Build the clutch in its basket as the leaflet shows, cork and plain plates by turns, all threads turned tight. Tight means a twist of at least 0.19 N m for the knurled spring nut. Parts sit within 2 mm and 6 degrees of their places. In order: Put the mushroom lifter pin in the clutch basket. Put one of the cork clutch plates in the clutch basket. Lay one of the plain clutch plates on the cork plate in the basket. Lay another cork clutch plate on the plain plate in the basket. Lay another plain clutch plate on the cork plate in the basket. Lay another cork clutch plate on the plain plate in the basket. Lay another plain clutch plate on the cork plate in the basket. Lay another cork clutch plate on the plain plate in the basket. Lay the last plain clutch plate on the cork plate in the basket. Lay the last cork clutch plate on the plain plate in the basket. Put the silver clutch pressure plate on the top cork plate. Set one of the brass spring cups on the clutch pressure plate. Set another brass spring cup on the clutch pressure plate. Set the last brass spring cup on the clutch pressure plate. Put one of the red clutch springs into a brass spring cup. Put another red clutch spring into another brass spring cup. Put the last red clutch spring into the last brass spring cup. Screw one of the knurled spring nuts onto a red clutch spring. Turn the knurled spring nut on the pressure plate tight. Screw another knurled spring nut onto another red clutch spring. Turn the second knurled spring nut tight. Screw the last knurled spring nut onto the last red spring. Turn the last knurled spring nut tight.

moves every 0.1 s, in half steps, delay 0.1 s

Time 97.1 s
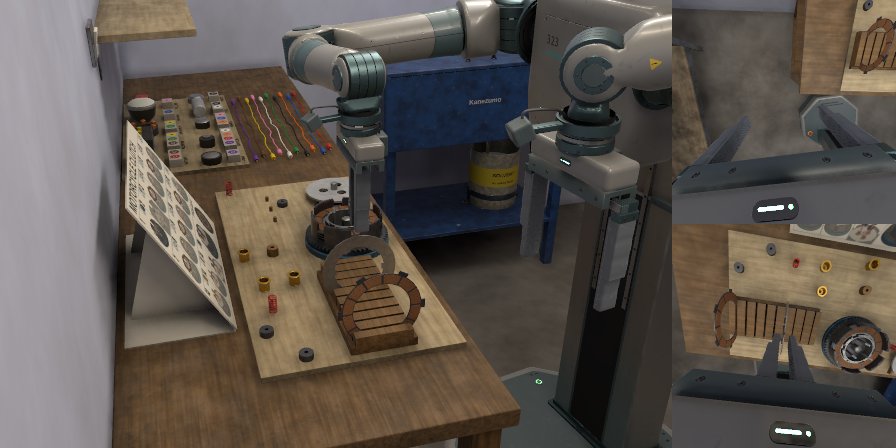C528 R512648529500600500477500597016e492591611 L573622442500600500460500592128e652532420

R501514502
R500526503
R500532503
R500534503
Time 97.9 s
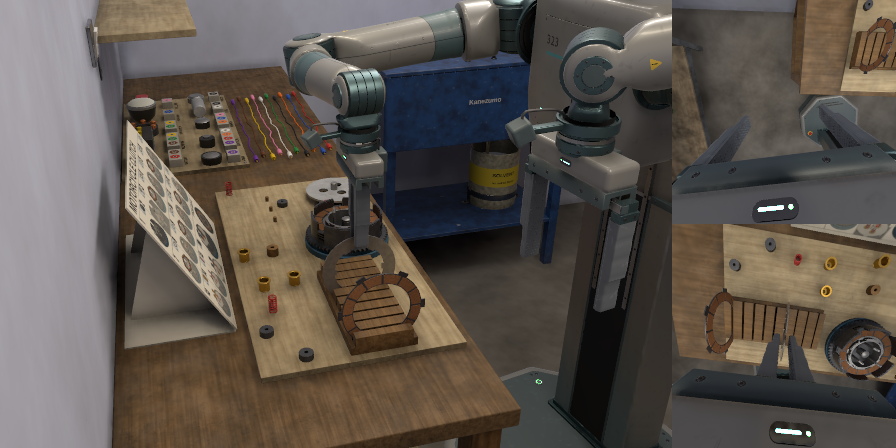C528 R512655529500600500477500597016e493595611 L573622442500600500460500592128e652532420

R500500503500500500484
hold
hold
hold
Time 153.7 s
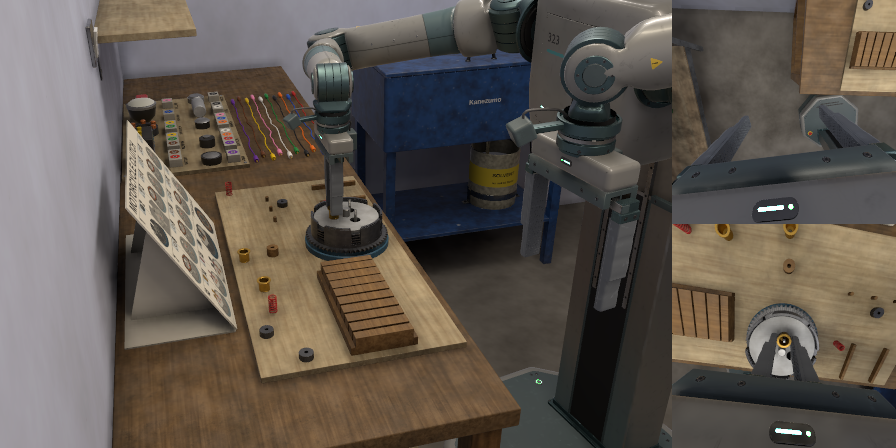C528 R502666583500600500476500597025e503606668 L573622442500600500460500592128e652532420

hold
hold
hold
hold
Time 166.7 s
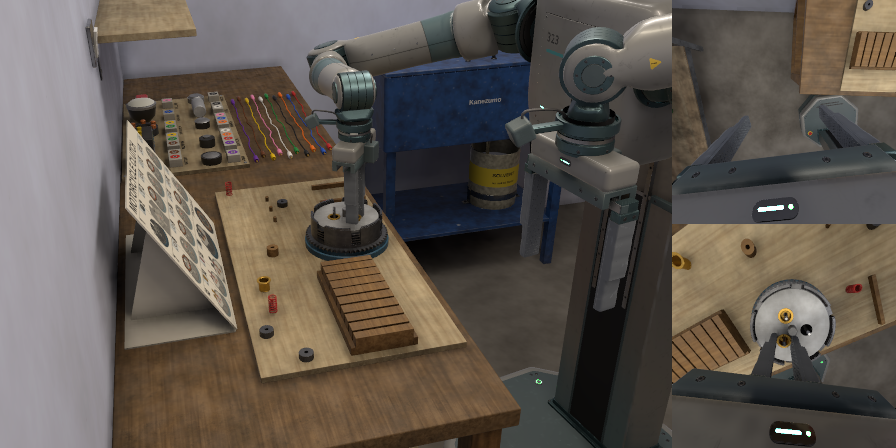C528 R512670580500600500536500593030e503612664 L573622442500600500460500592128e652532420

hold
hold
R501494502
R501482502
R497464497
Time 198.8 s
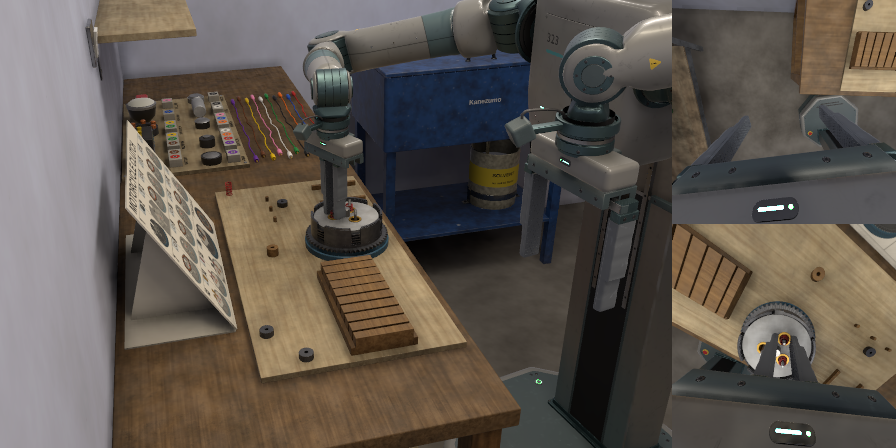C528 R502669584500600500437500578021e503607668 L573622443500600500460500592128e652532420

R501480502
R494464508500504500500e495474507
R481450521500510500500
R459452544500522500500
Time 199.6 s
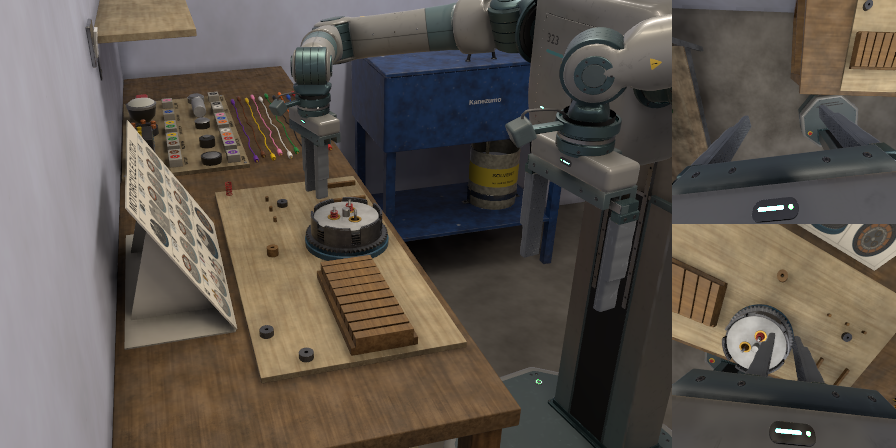C528 R488660597500600500456500590033e507600679 L573622443500600500460500592128e652532420

R403500602500546500500
R404498601501546502500
R403498599501548502500
R403498599501548502500
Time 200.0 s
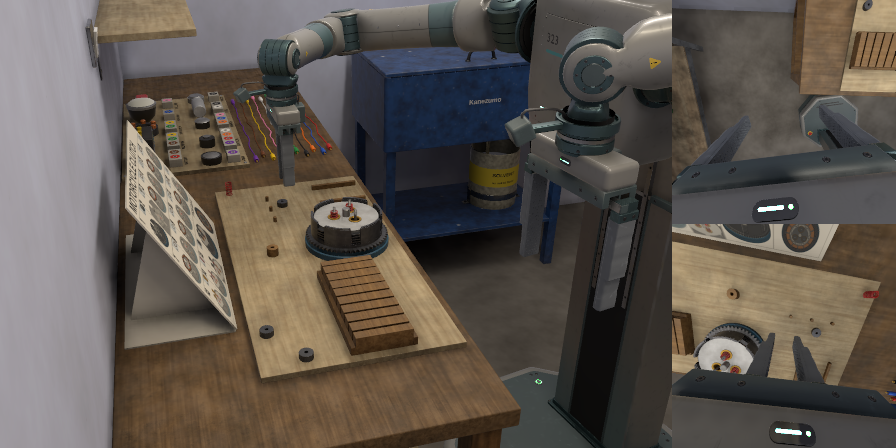C528 R473661613501600500481500598033e512598688 L573621443500600500460500592128e652532420

R401498601500548503500
R403498599500546503500
R404498601501546502500e503488507
R406504600501546502500e496490498
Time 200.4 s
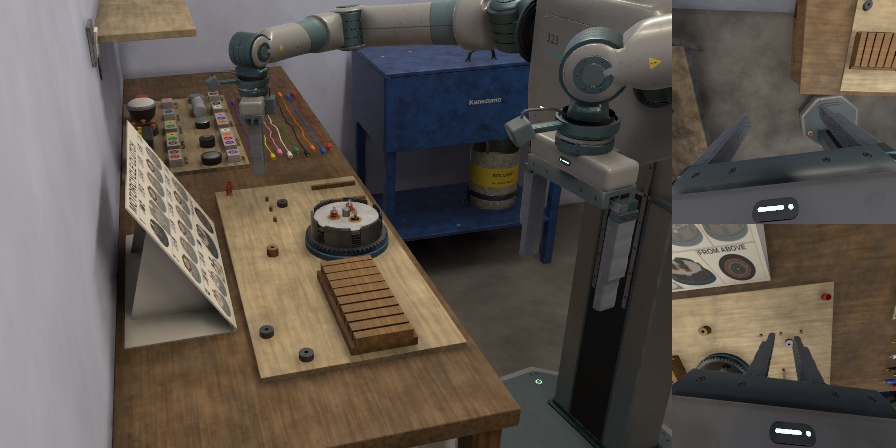C528 R456661629501600499508501600033e515596691 L573621443500600500460500592128e652532420

R406514597501546502500
R416536587501540502500
R432560568501532502500
R455568547503522503500
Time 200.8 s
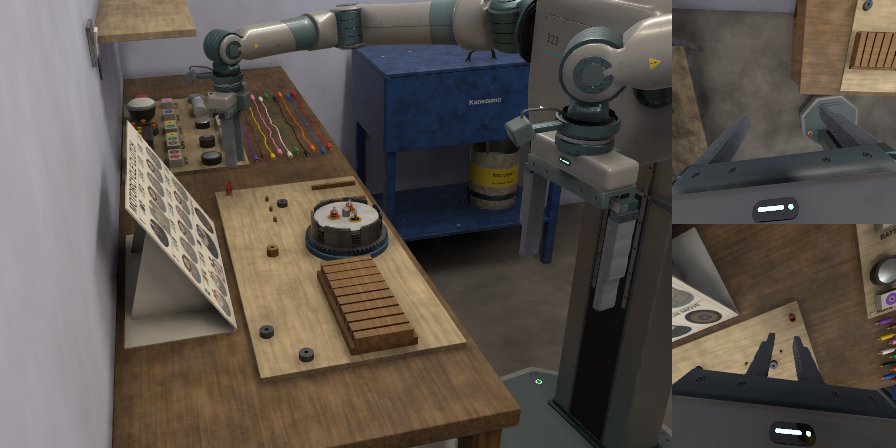C528 R442665644501600499531501595033e514597690 L573621443500600500460500592128e652532420

R476562525
R492540509
R500522500
hold
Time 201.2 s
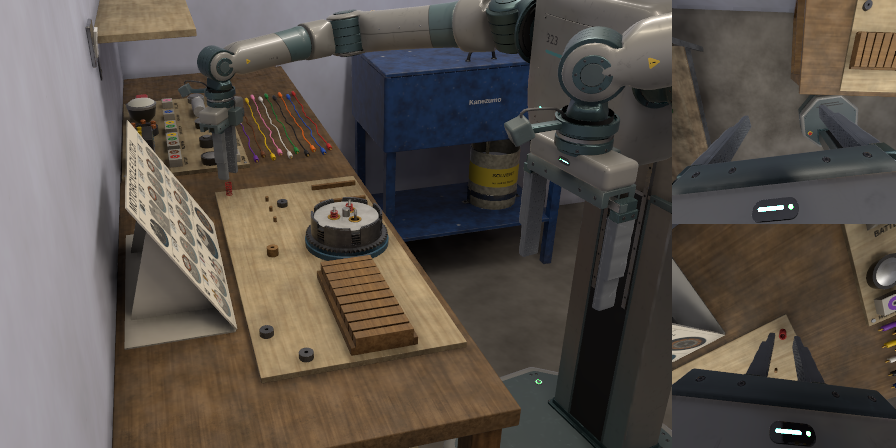C528 R439674647500600500536500593033e513600689 L573621443500600500460500592128e652532420

R502500499500500500500
hold
hold
R502508499
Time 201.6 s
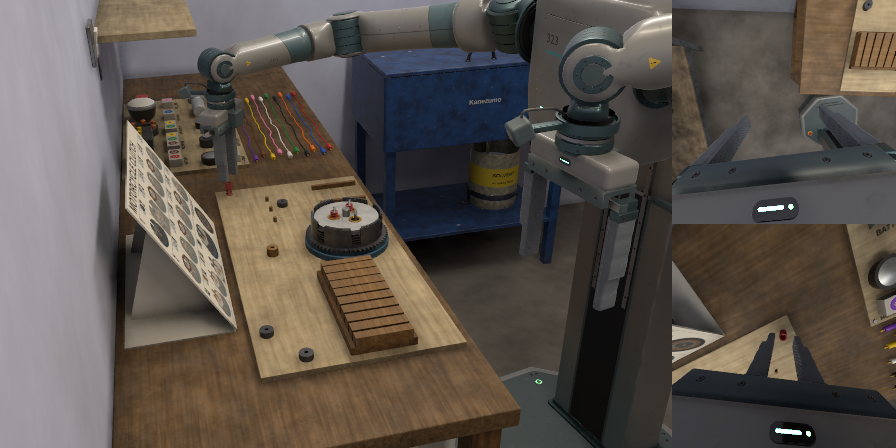C528 R439674647500600500536500593033e513600688 L573621443500600500460500592128e652532420

R503520497
R503530497
R503532500
R503522500
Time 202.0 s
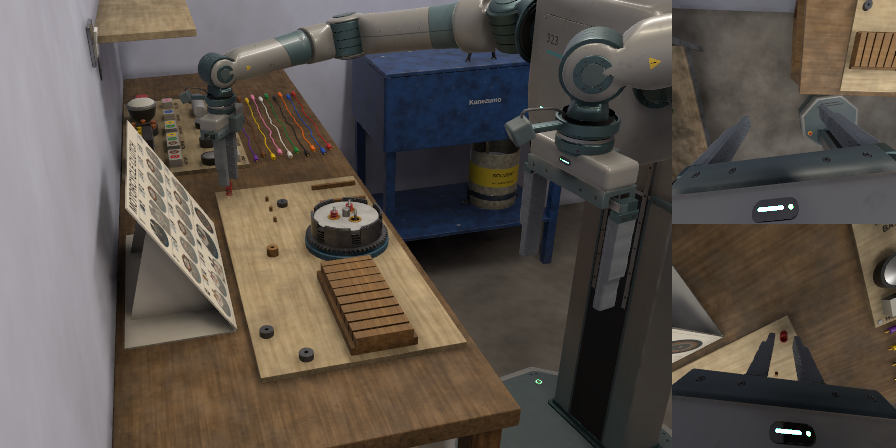C528 R439678647500600500536500593033e513601688 L573621443500600500460500592128e652532420

hold
hold
hold
R501498502500500500466
hold
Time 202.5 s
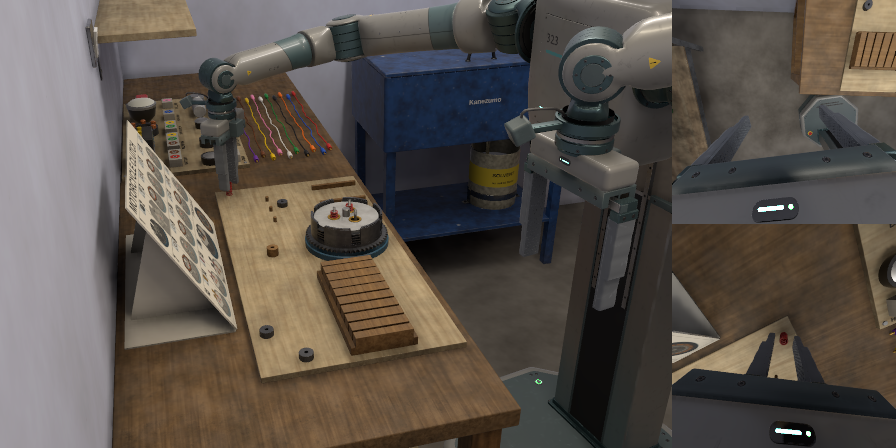C528 R439680647500600500536500593033e513602688 L573621443500600500460500592128e652532420

hold
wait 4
R502498499
R503496497
hold
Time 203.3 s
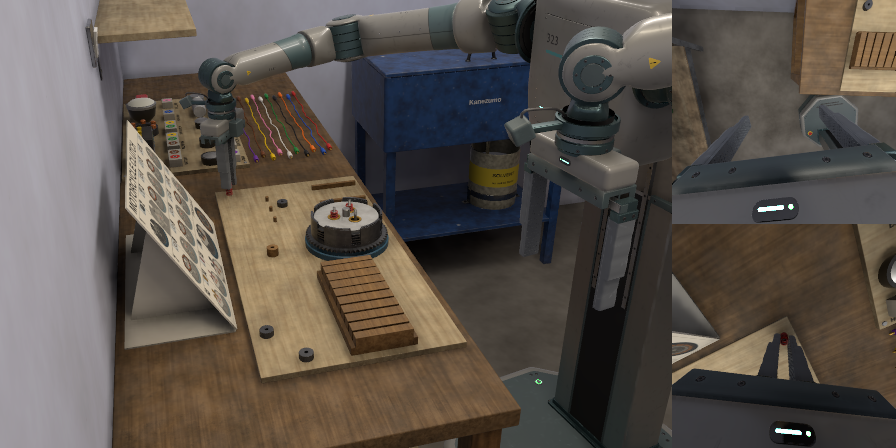C528 R439680647500600500536500593014e513602687 L573621443500600500460500592128e652532420

hold
hold
R503486500
R503468500
R502438499
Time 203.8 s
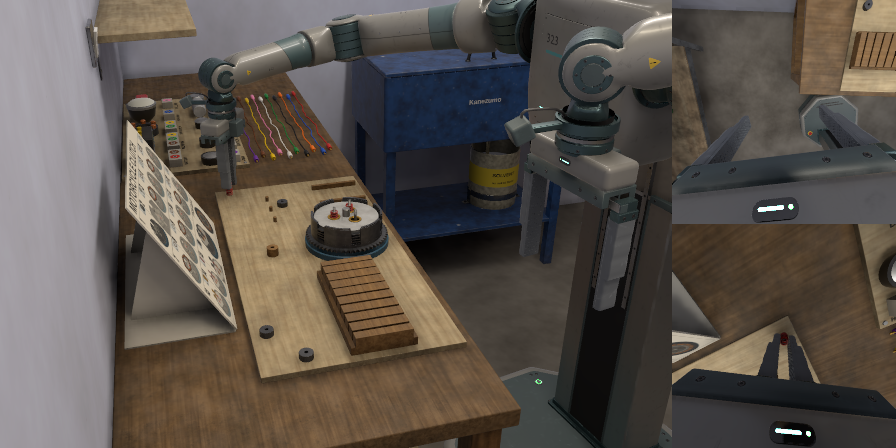C528 R439679647500600500536500593014e513601688 L573621443500600500460500592128e652532420

R505410496
R519390485
R538384467
R565406444
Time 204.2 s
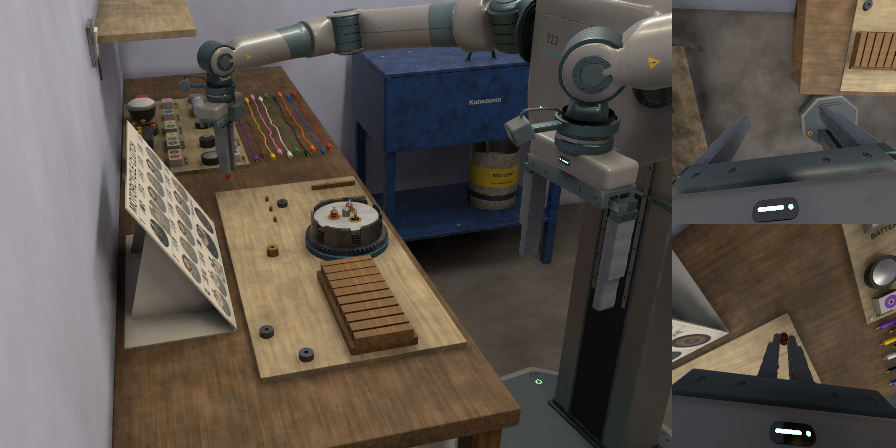C528 R440665645500600500536500593014e514596690 L573621443500600500460500592128e652532420

R586436425
R601466412
R606484406
R611496405e499500498
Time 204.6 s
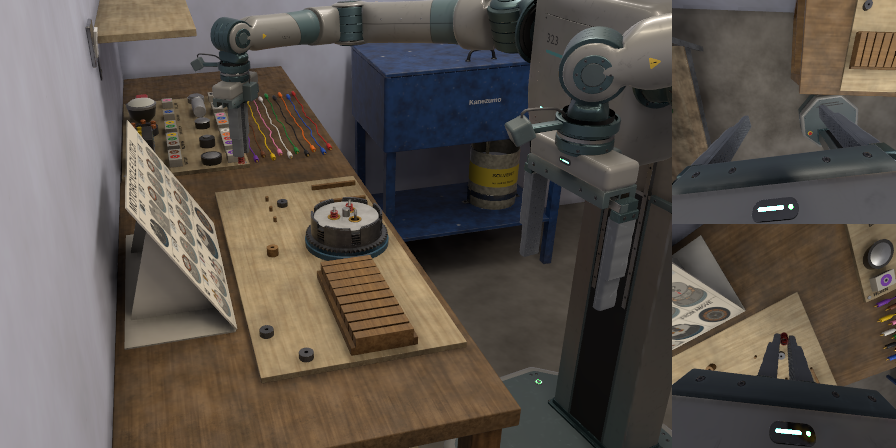C528 R453655634499600500536500593014e515594692 L573621443500600500460500592128e652532420

R609500403e492502491
R611500402e485508479
R611500402e480516470
R611500402e475516463
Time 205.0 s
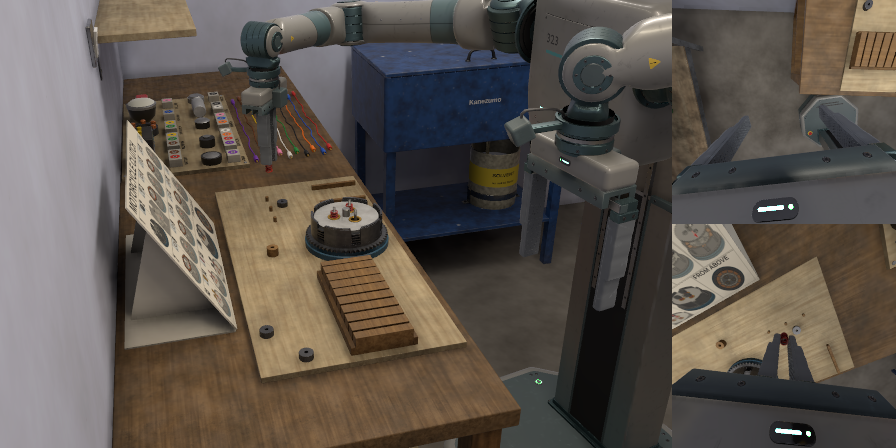C528 R470654618499600500536500593014e514595690 L573621443500600500460500592128e652532420

R609500403
R611500405
R611498405
R609498403
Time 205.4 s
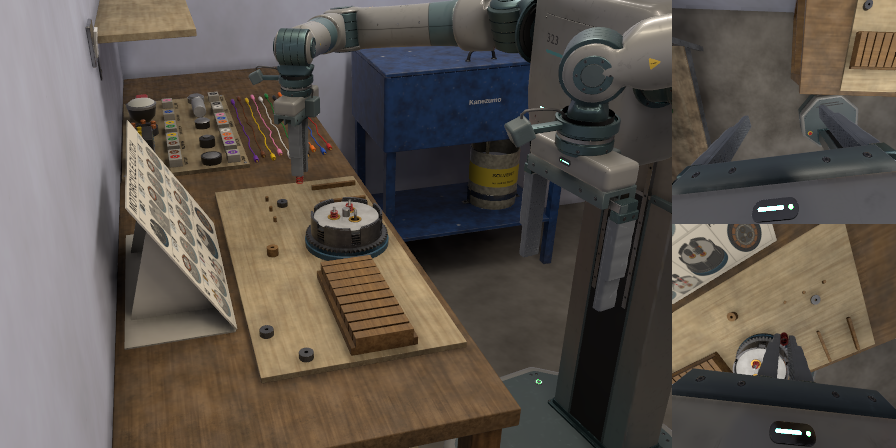C528 R488655602500600500536500593014e509598682 L573622443500600500460500592128e652532420

R608500404
R605500410
R594500419
R570506440
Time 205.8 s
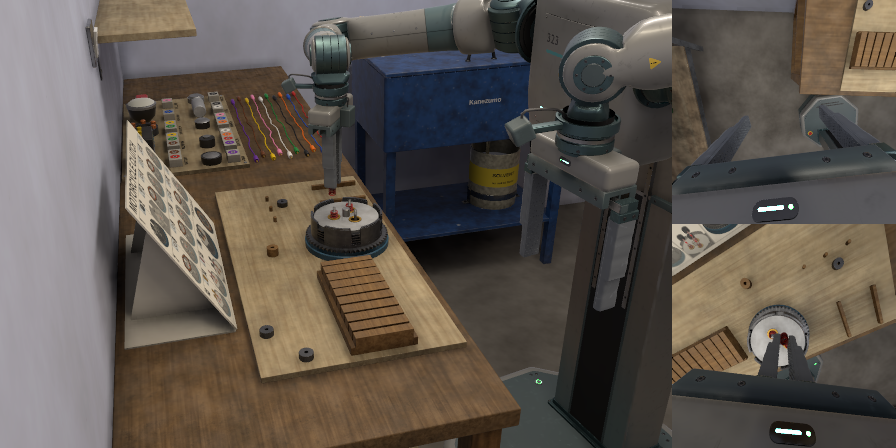C528 R505655587500600500536500593014e502602668 L573622443500600500460500592128e652532420

R547510462
R525512483
hold
hold
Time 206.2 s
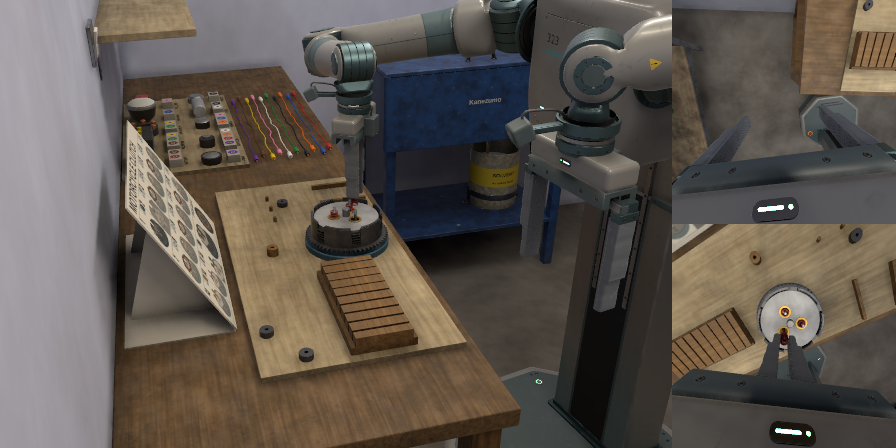C528 R513656580500600500536500593014e500604662 L573622442500600500460500592128e652532420

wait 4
R500498503
hold
hold
hold
R501500502
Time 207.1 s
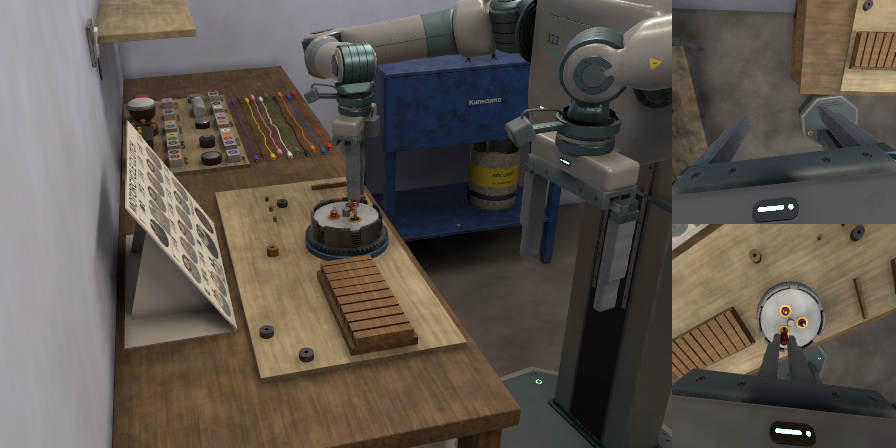C528 R513656580500600500536500593014e500604662 L573622442500600500460500592128e652532420

R501502502
R500506503
R500508503
R500510503
R501512502
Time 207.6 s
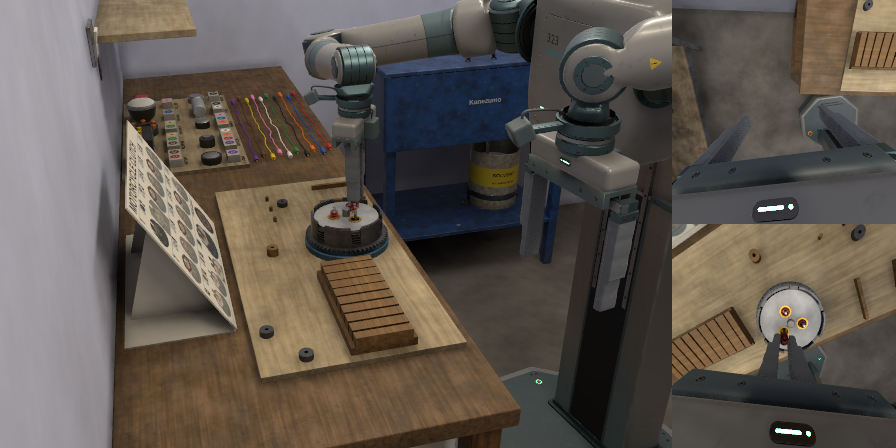C528 R512658580500600500536500593014e500605663 L573622442500600500460500592128e652532420

R501512502
R501512502
R501512502
R501512502
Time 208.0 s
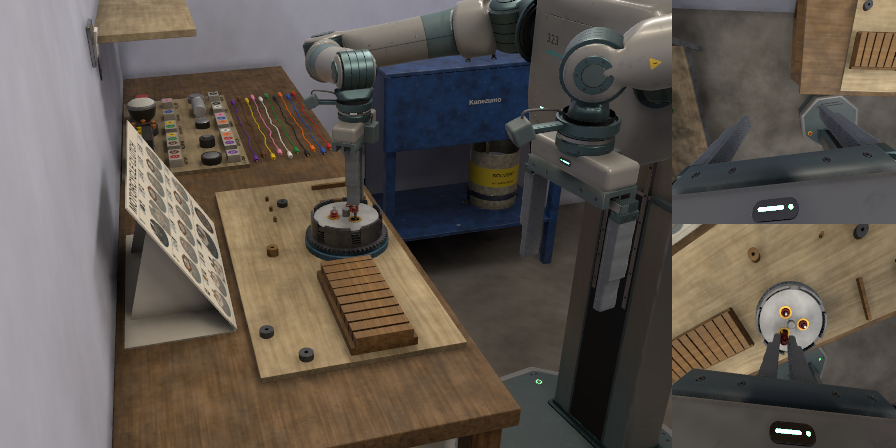C528 R512660580500600500536500593014e501606663 L573622442500600500460500592128e652532420

R501514502
R501514502
R501512502
R501510502
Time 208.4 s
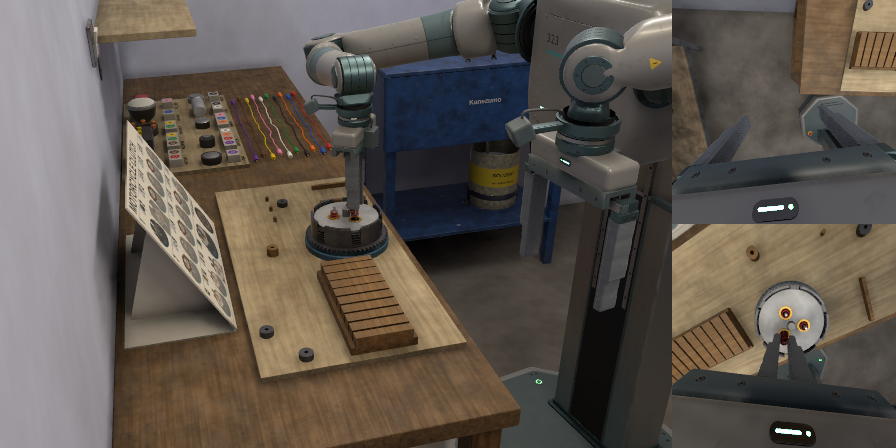C528 R512663580500600500536500593014e501608663 L573622442500600500460500592128e652532420

R501508502
R501506502
R501504502
R501504502
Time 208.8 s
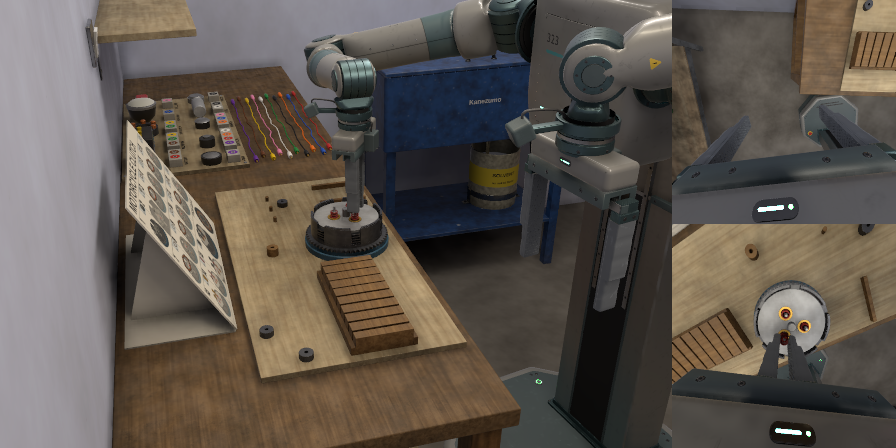C528 R512664580500600500536500593014e502609663 L573622442500600500460500592128e652532420

R501506502e500498500
R501508502
R501508502
R501510502
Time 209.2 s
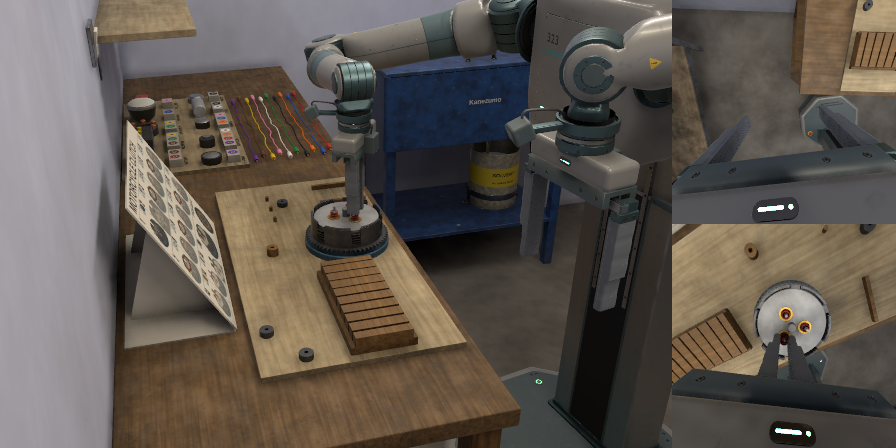C528 R512665580500600500536500593014e502608663 L573622442500600500460500592128e652532420

R501510502
R501512502
R501512502
R501512502
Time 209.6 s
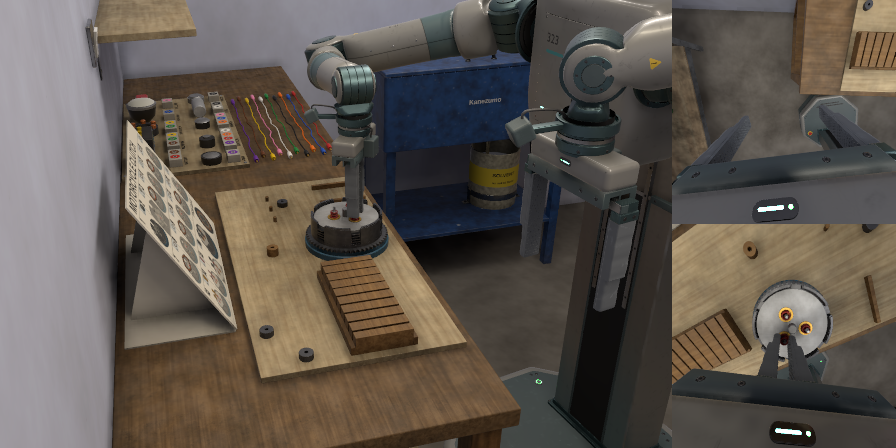C528 R512667580500600500536500593014e502610664 L573622442500600500460500592128e652532420

R501510502
R501506502
hold
hold
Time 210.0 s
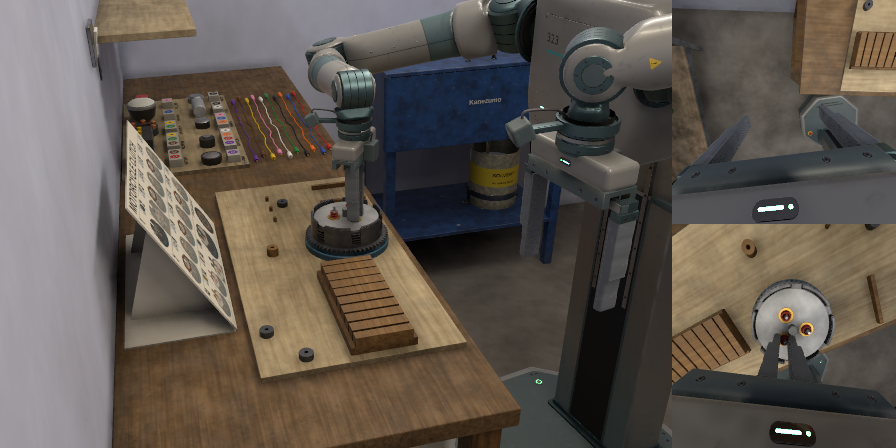C528 R512669580500600500536500593014e502610664 L573622442500600500460500592128e652532420

hold
R501498502500500500510
R501498502500500500507
hold
hold
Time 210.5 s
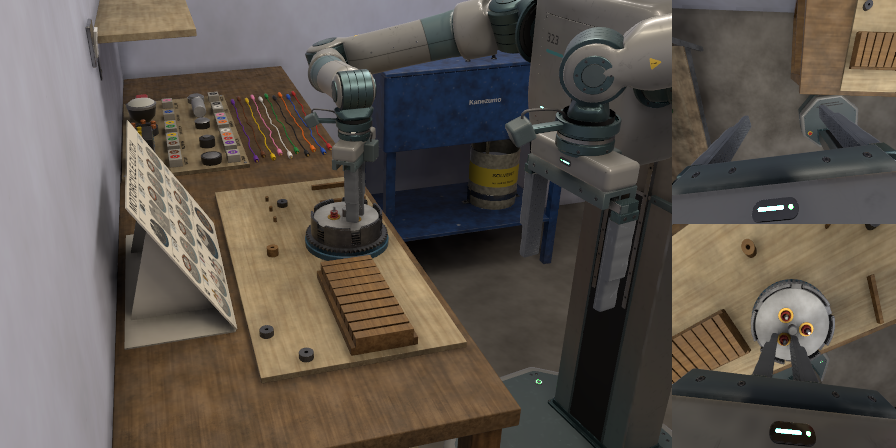C528 R512669580500600500536500593021e502610664 L573622442500600500460500592128e652532420

R501492502
R501480502
R499464493498496501500
R497450477498488501500
R491452454500476500500
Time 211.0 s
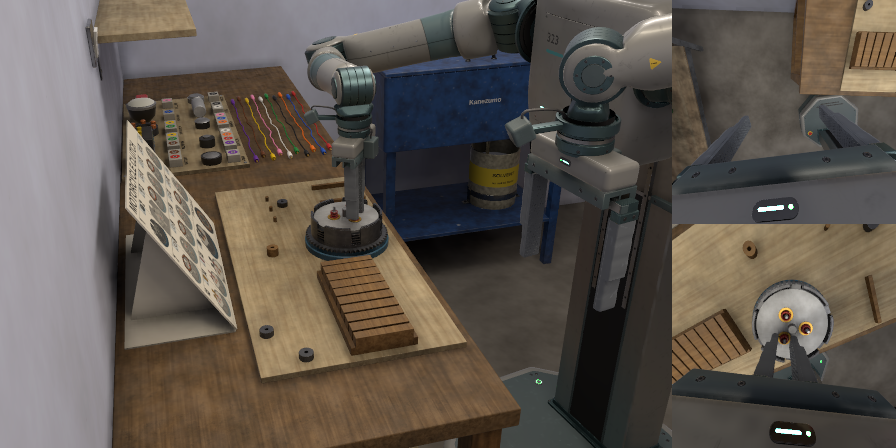C528 R512665579500600500535500594021e501608662 L573622443500600500460500592128e652532420

R485468427500464500500
R478484410500456500521
R476494401500452500500
R476498401501450502500
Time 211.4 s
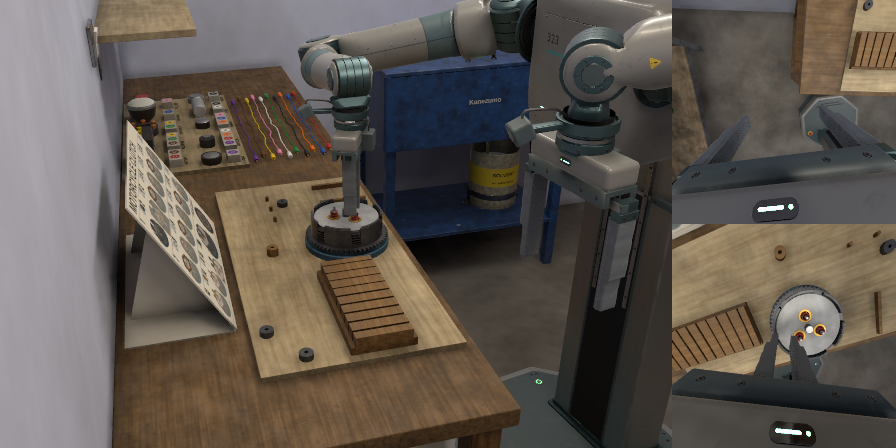C528 R509660568500600500516500599039e497607649 L573622442500600500460500592128e652532420

R476498401500450503500
R478498400498450501500
R478498400498450501500
R475498399498450501500
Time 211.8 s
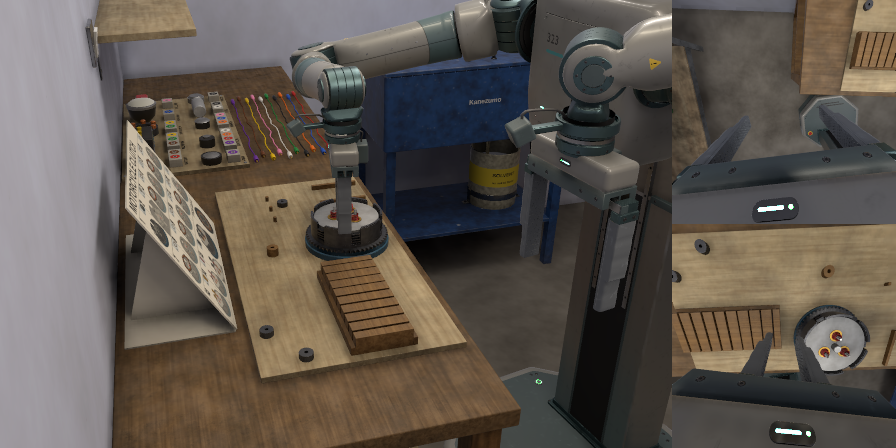C528 R505660551500600500488500599042e494606632 L573622442500600500460500592128e652532420

R475498399498450501500
R475498399498452501500
R476498401498452501500
R476498401498450501500
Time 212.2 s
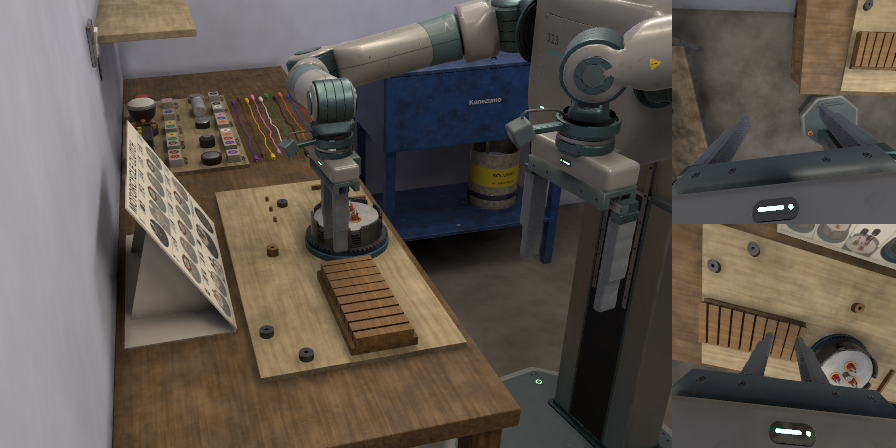C528 R501660534500600501461500592042e494604616 L573622442500600500460500592128e652532420

R476498401498450501500
R476498401498450501500
R476496401498450501500
R476498401498450501500
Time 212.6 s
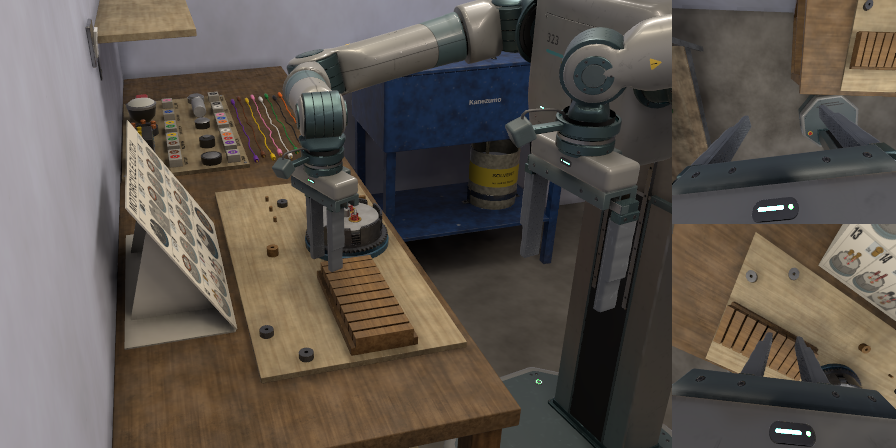C528 R497660517500600501437500577042e496601600 L573622442500600500460500592128e652532420

R476498401498450501500
R473506401498450501500
R473516401498450501500
R477540408498454501500
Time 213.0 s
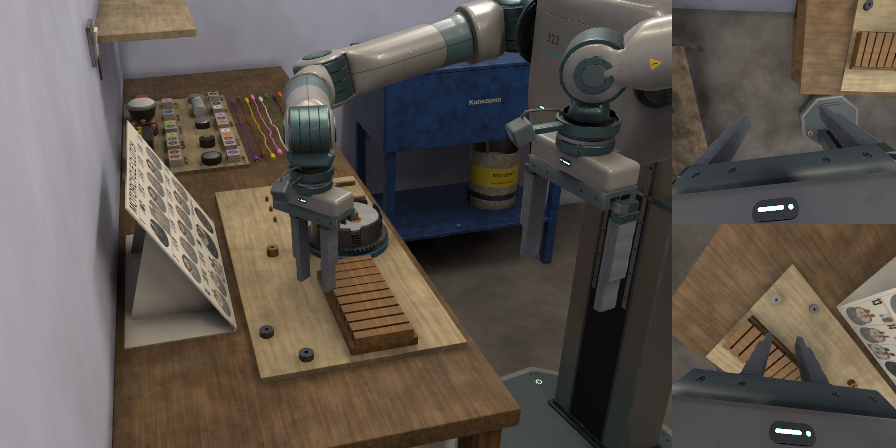C528 R492661501501600501417500556042e501598583 L573622442500600500460500592128e652531420

R482564424497462503500
R488576448497474503500
R493568472
R497546490498494501500
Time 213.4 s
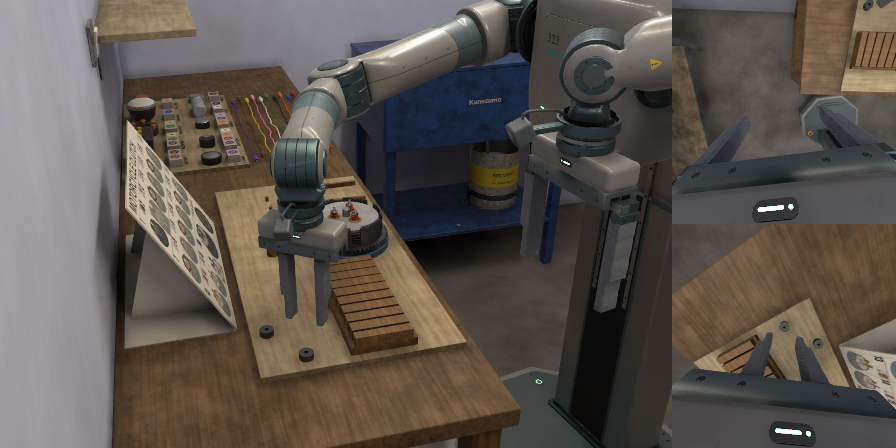C528 R489671488500600501407500538042e508601571 L573622442500600500460500592128e652531420

R497522500
R501508502
hold
hold
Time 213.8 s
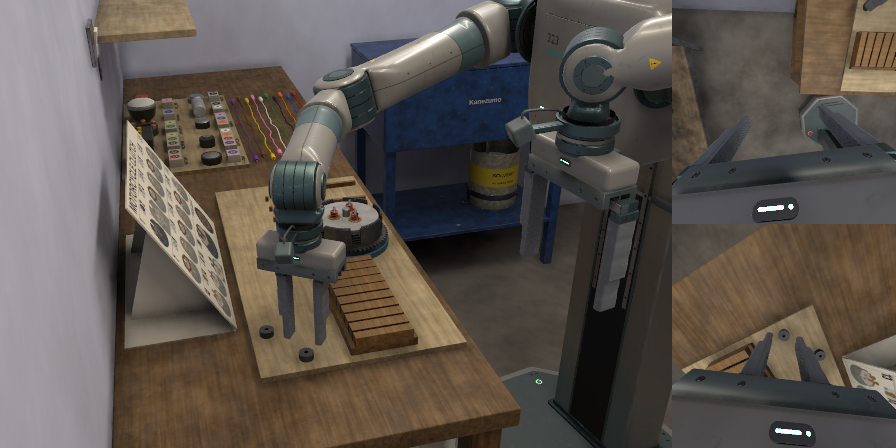C528 R489675487500600500407500536042e509603570 L573622442500600500460500592128e652531420

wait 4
R501496504
hold
hold
hold
R504506505
R503516507
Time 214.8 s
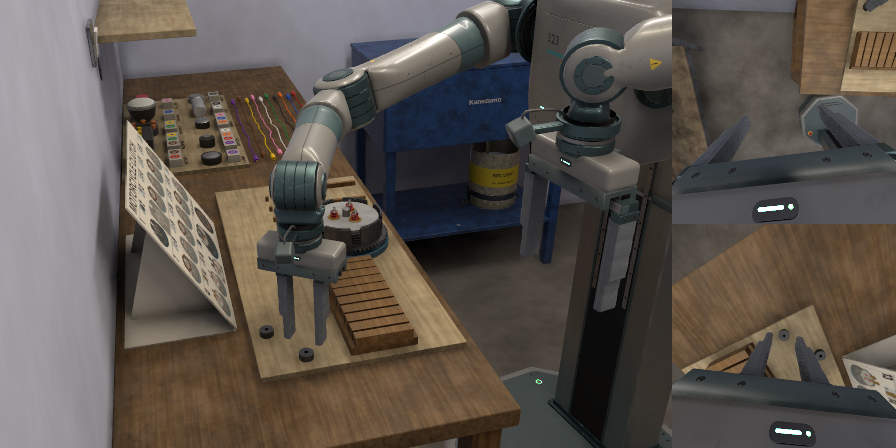C528 R489675488500600500407500537042e508603571 L573622442500600500460500592128e652531420

R503530507
R502538506
R501538504
R503534503
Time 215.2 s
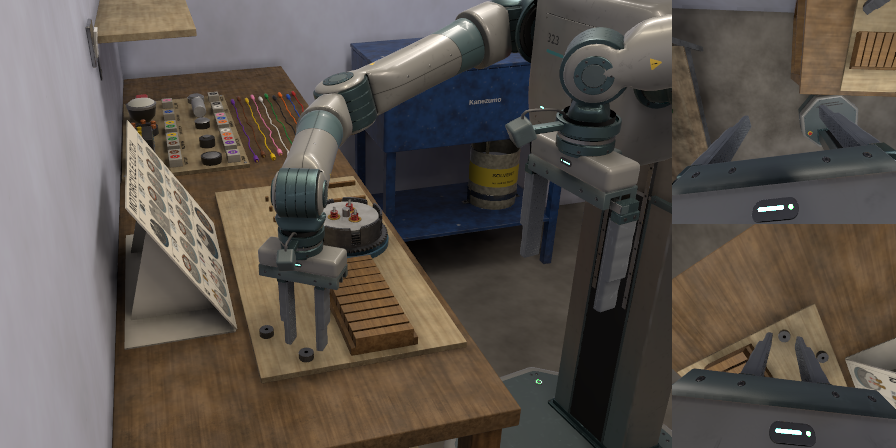C528 R489680488500600500407500537042e509606571 L573622442500600500460500592128e652531420

hold
R503510503
hold
R501498502498500501460
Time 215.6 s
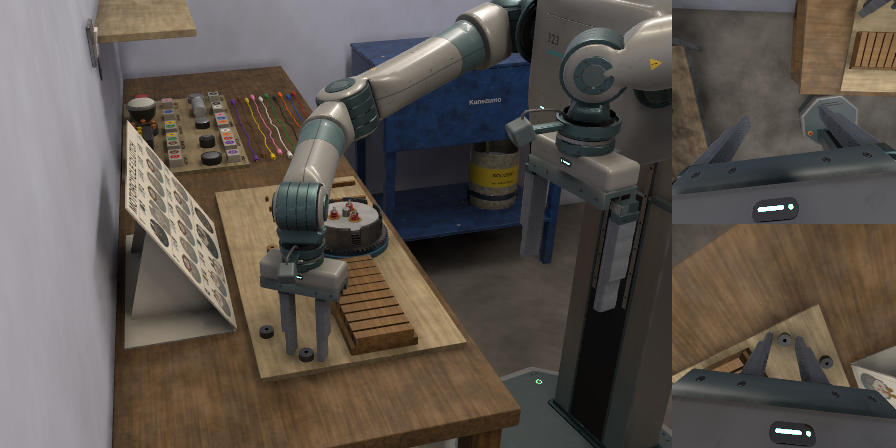C528 R489684488500600500407500537042e510607571 L573622442500600500460500592128e652531420

R500498503500500500460
R500498503500500500476
hold
hold
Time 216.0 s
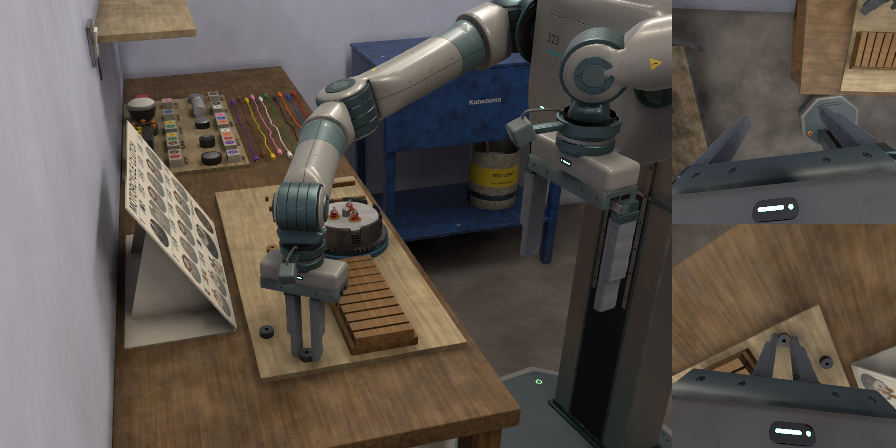C528 R489684488500600500407500537023e510607571 L573622442500600500460500592128e652531420

hold
R501484502
R501466502
R503434503
R502406509500496500500
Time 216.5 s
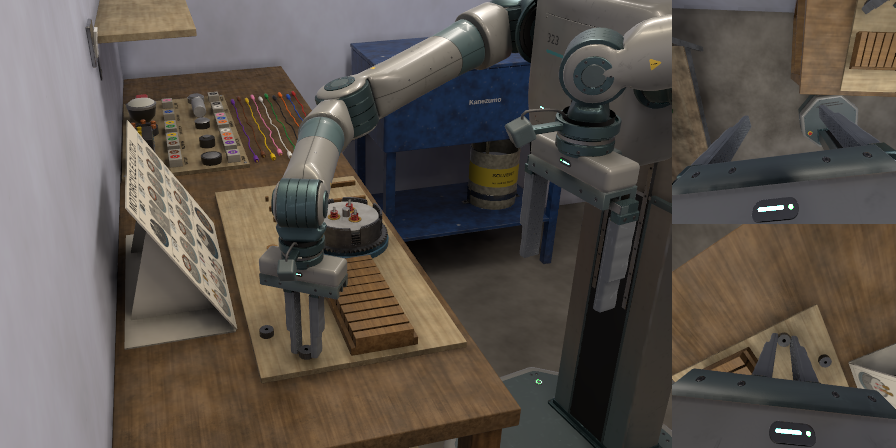C528 R489680488500600500407500536023e509605571 L573622442500600500460500592128e652531420

R506388526499488498500
R507384546499476498500
R510408569499464498500
R511438584502456499500
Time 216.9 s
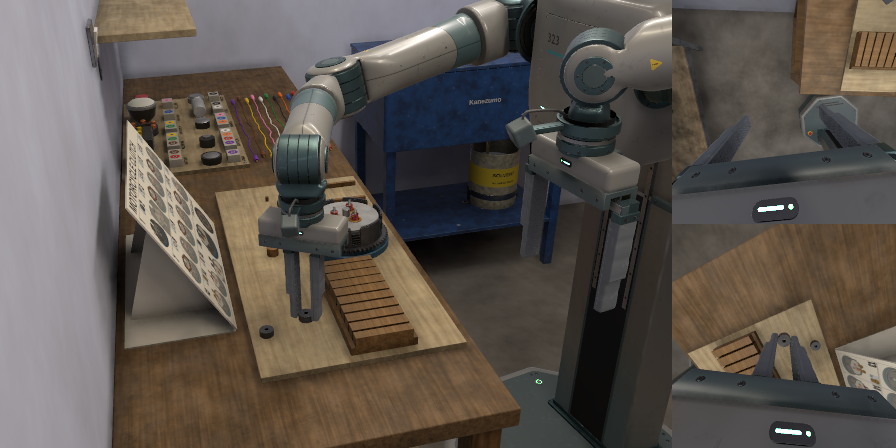C528 R490663493500600499404500526023e503596579 L573622442500600500460500592128e652531420

R512468594502452499500
R513486595502450499500
R513496595502450499500
R513500595502450499500
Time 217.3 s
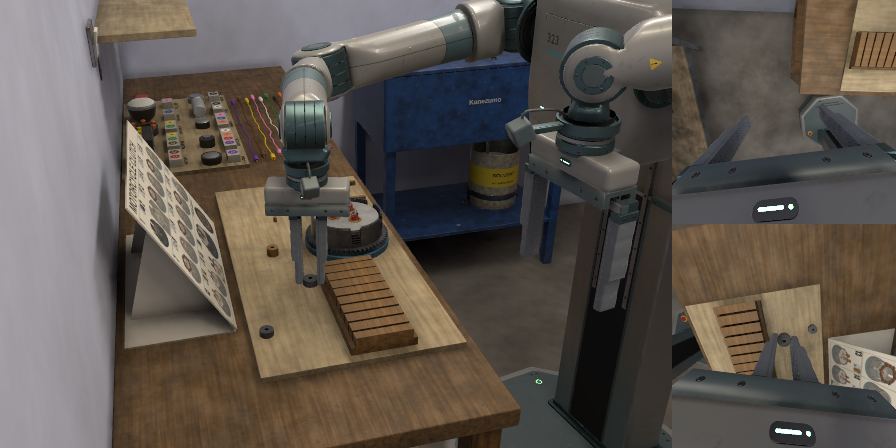C528 R492659508499600499400499499023e496595594 L573622442500600500460500592128e652532420

R515500594502450499500
R515500594502450499500
R515500594502448499500
R513500595502450499500
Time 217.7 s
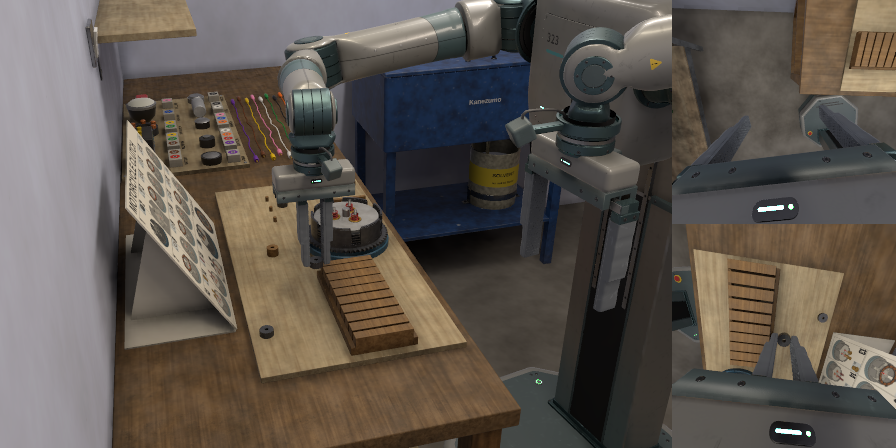C528 R494659523499600500404499471023e493595608 L573622442500600500460500592128e652532420

R513498595502450499500
R512498594502450499500
R512498594500450500500
R513498592500450500500
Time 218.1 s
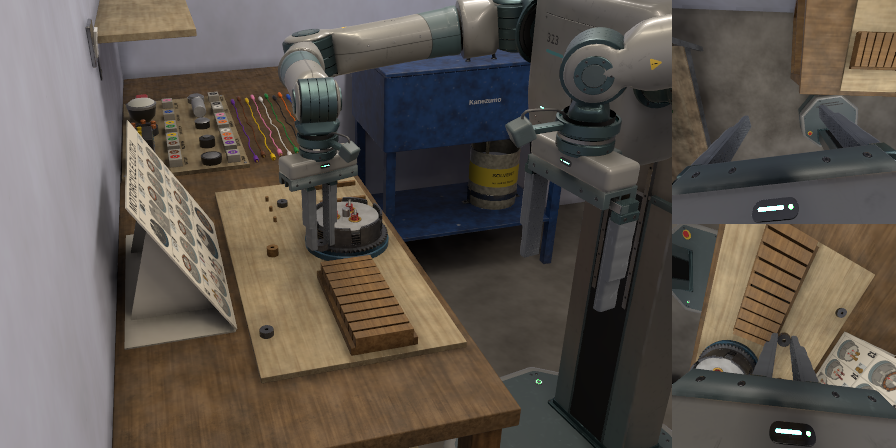C528 R496659538499600500417499445023e492595623 L573622442500600500460500592128e652532420

R512498594500450500500
R512498594502450499500
R513498595502450499500
R515498594502450499500
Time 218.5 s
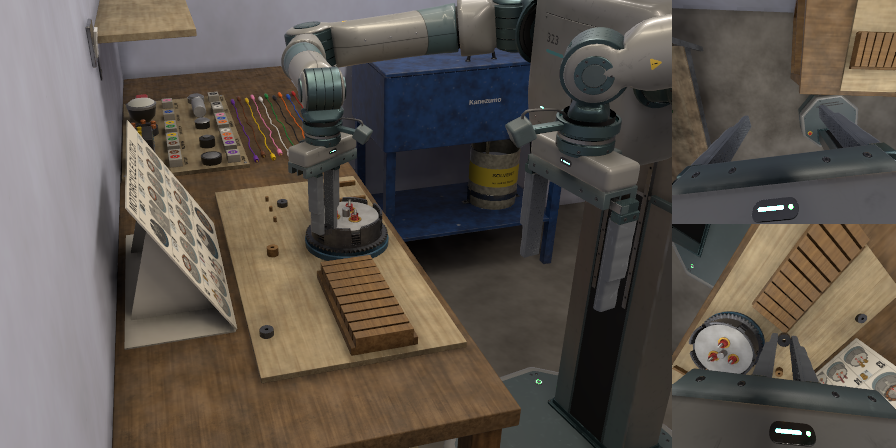C528 R497659553499600500436499423023e492594638 L573622442500600500460500592128e652532420

R515498594502450499500
R513498592502450499500
R513498592502450499500
R512500591500450500500
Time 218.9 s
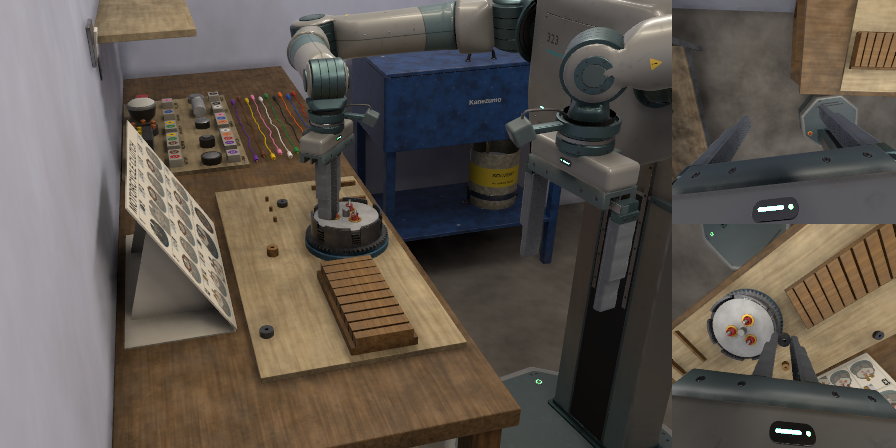C528 R499659568500600500460500408023e495594653 L573622442500600500460500592128e652532420

R512500588500452500500
R512500581500458500500
R509504562502468499500
R506510542502478499500
